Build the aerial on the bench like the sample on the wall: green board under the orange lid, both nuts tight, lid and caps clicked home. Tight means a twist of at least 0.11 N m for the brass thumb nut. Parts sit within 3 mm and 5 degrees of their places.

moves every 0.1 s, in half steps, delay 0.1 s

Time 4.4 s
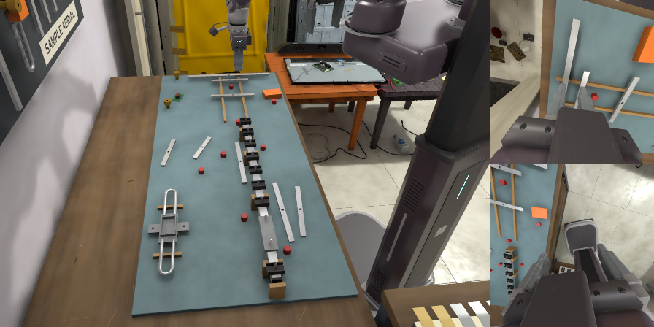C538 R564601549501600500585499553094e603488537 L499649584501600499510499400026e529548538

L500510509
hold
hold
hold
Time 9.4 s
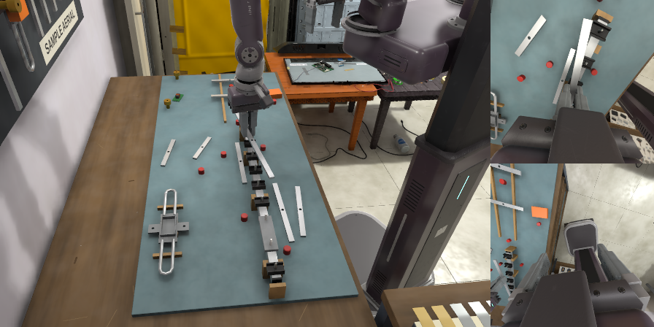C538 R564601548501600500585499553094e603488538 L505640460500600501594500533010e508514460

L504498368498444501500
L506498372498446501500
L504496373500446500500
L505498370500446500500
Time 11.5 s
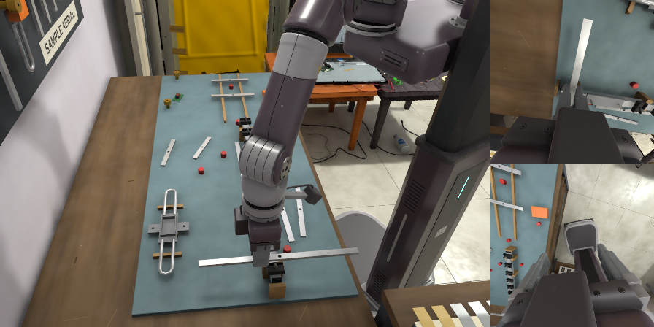C538 R564601548501600500585499553094e603488538 L508642363500600499491501600010e534535405

L499498503
hold
L499498503
hold
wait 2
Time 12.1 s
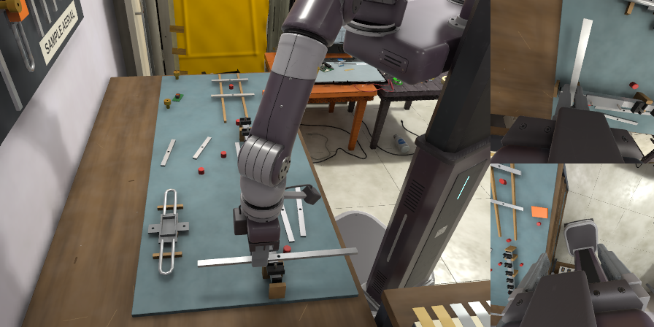C538 R564601548501600500585499553094e603488538 L508642363500600499491501600010e534535405

L496498497
L493498490
L493500492500498500500
hold
hold
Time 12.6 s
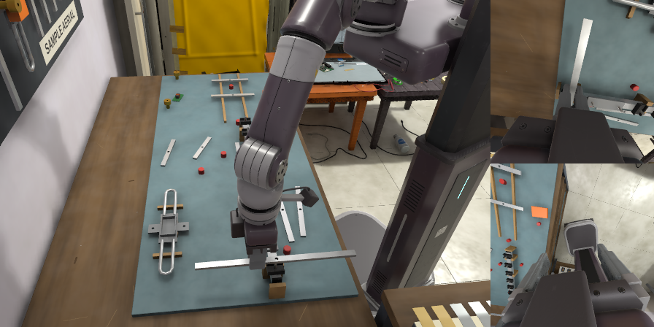C538 R564601548501600500585499553094e603488538 L507642362500600499490501600010e534537405

hold
L501502502
L500506500
L500510500
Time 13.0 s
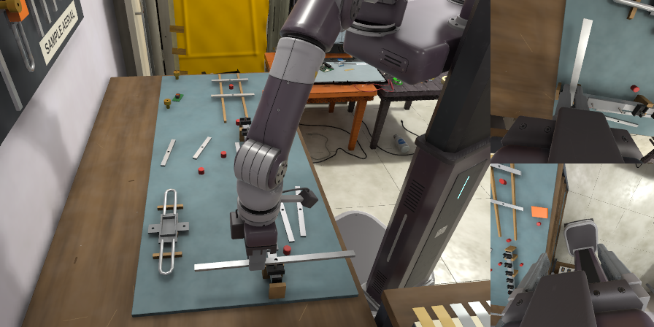C538 R564601548501600500585499553094e603488538 L507643362500600499490501599010e534537405

L501512502
L504514503
L501516502
L501514502
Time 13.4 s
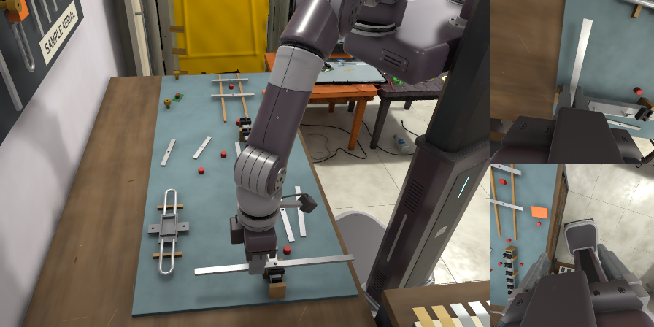C538 R564601548501600500585499553094e603488538 L507646362500600499490501599010e534540405

L501510502
hold
hold
hold
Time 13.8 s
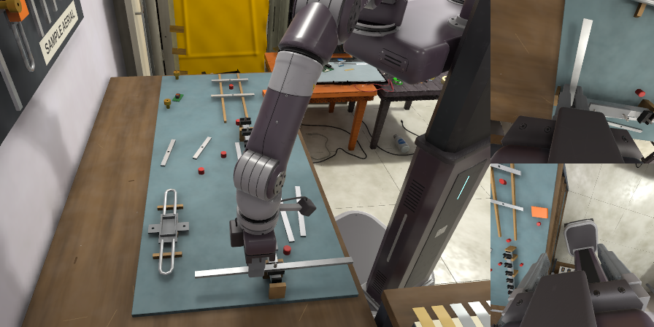C538 R564601548501600500585499553094e603488538 L507647362500600499490501599010e533542404

L501502502500500500512
hold
L501500502
L501492502
L503472505
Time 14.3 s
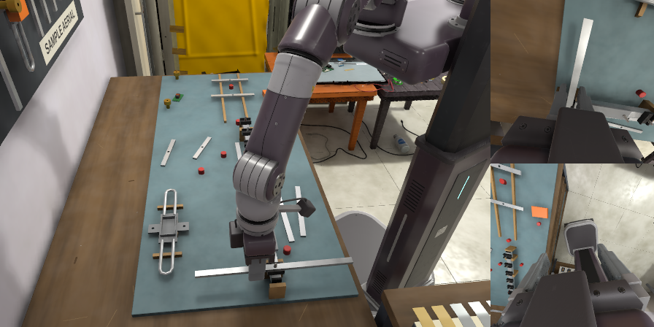C538 R564601548501600500585499553094e603488538 L506648361500600499490501599022e533543404

L501454511500500500507
L499458528501496502500
L496478552501492502500
L492496586502484499500
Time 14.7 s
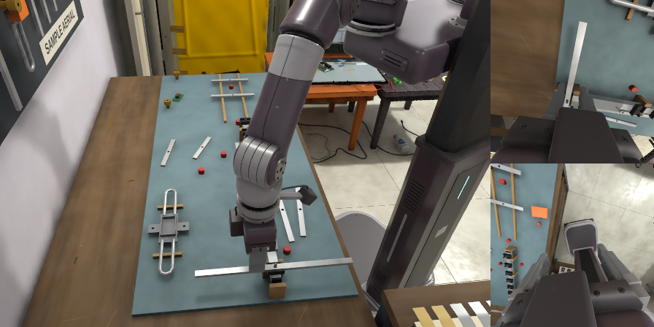C538 R564601548501600500585499553094e603488538 L506641364500600499489501599029e533535405

L487504614502478499500
L485508633502474499500
L488508634500474500500
L490516617500480500500
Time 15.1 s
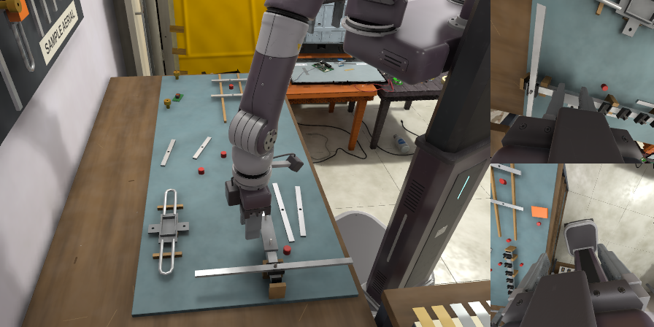C538 R564601548501600500585499553094e603488538 L504642385500600499475501597029e527525413

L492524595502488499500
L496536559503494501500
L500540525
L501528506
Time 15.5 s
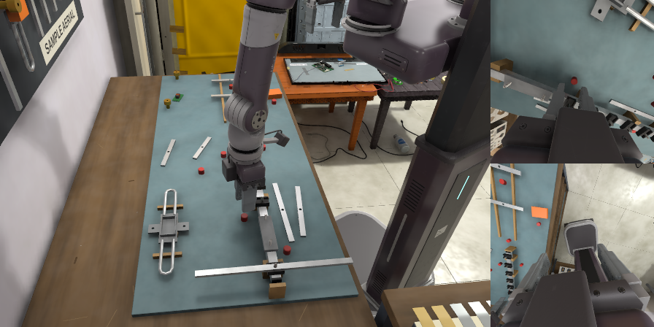C538 R564601548501600500585499553094e603488538 L502647405500600499465501594029e520525421

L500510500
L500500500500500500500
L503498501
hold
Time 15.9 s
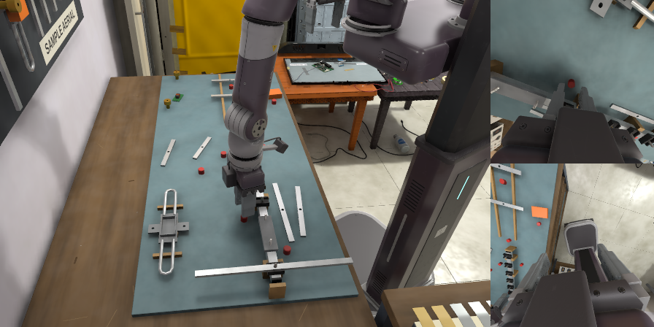C538 R564601548501600500585499553094e603488538 L502651405500600500465500594029e519528421

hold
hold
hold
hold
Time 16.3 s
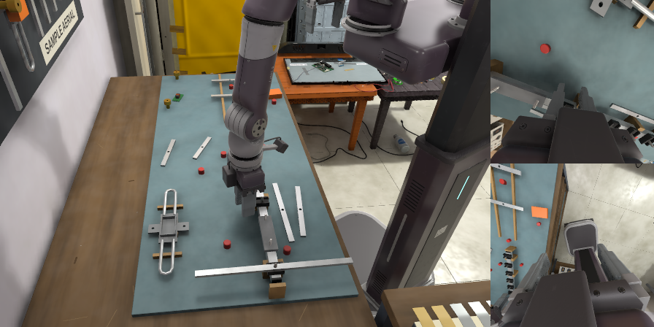C538 R564601548501600500585499553094e603488538 L502651405500600500465500594029e519528421

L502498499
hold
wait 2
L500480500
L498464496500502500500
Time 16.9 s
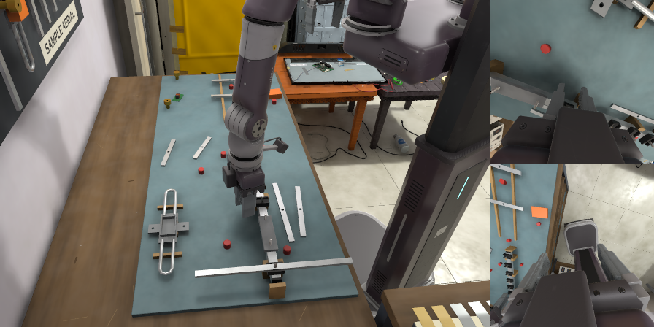C538 R564601548501600500585499553094e603488538 L502651405500600500465500594029e519529420

L493464483500512500500
L488476470500526500500
L480494454500544500500
L475508445500558500500
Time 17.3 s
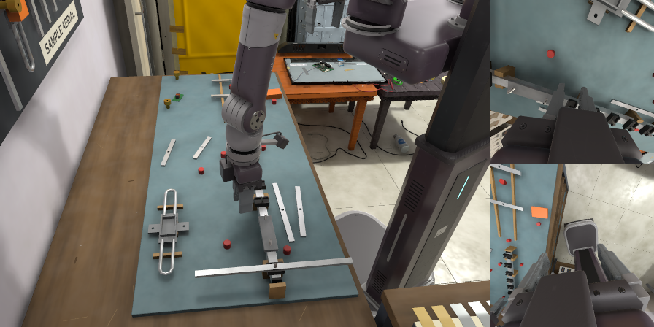C538 R564601548501600500585499553094e603488538 L500645402500600500473500596029e521524420

L473514442500558500500
L474518444500548500500
L480522454501528502500
L486522466
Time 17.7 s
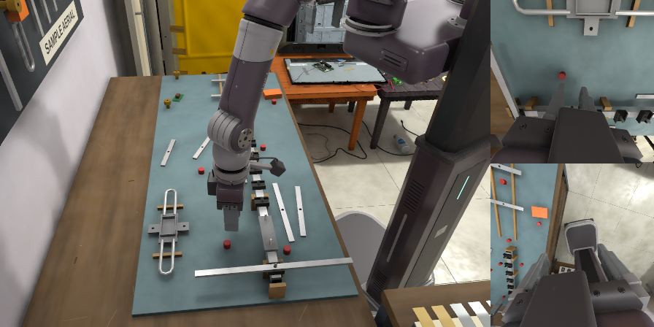C538 R564601548501600500585499553094e603488538 L495648390500600500511500599029e521532416

L492514481498502501500
hold
hold
hold
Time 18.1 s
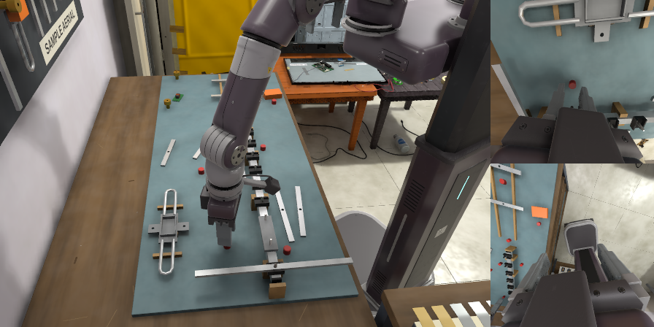C538 R564601548501600500585499553094e603488538 L492651385500600500517500599029e521538415

hold
L501514502
L502528504
L502534504
